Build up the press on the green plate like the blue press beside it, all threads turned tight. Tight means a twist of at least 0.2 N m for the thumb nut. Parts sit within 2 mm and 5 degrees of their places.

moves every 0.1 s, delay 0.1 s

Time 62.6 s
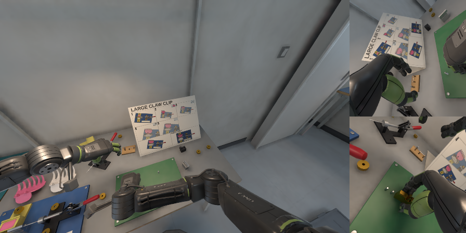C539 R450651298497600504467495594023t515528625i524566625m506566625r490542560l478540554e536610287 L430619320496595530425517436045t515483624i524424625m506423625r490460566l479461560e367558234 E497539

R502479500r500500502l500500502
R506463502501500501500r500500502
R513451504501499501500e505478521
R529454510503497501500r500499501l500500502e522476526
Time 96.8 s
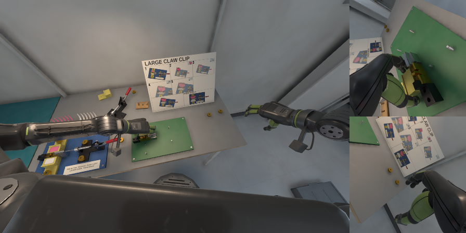C556 R590607313511596527435486575078t515500625i524593626m506593625r490540566l479539559e634545218 L460644317494594532402500482067t515495624i524413625m506413625r490458560l479461555e376567271 E505556

R477503511501495501500 L497473501500499500500r500500502
R466508518501493502500 L495457504500497498500r500500502l500500503
R465511518501493502500 L490447509500494496500
R474509513501495501500 L484445515499490494500r500500502
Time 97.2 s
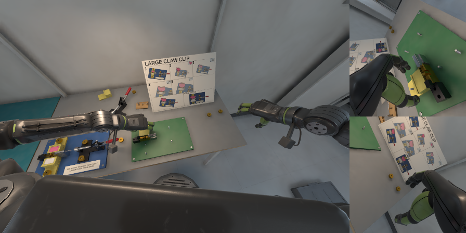C556 R580609318508596529431485571078t515500625i524593626m506593625r490540566l479539559e635551226 L459633318494594532402501480065t515494624i524413625m506413625r490460565l478460558e374561268 E505556

R485505507 L477453520499485492500
R494502502 L471466526499480491500
L471481526500481491500
L478494520500485493500
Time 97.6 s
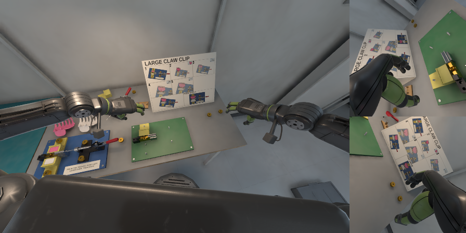C556 R573612322506595530428484567078t515500625i524593626m506593625r490540566l479539559e634556234 L450613327498595530409511459065t515494624i524413625m506413625r490460566l478461559e370554259 E505556

R500499499 L487501512500491497500
L495501505
hold
L500499499500500500500
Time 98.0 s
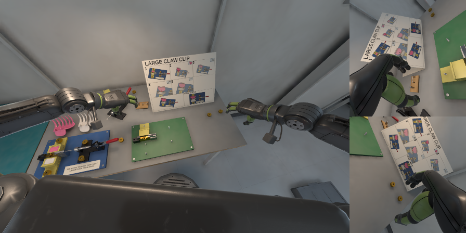C556 R573612322506595530428484567078t515500625i524593626m506593625r490540566l479539559e634556234 L444612333499595530417516447065t515494624i524413625m506413625r490460566l478461559e369553257 E505556

hold
hold
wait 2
R501500499
hold
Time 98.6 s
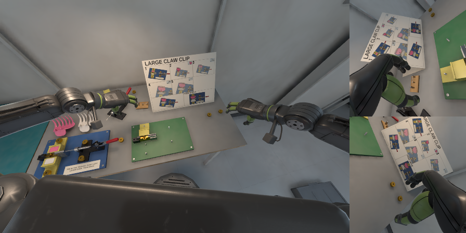C556 R573612322506595530428484567078t515500625i524593626m506593625r490540566l479539559e634556234 L444612333500595530417516447065t515494624i524413625m506413625r490460566l478461559e369553257 E505556

hold
hold
B501502501
B503509505
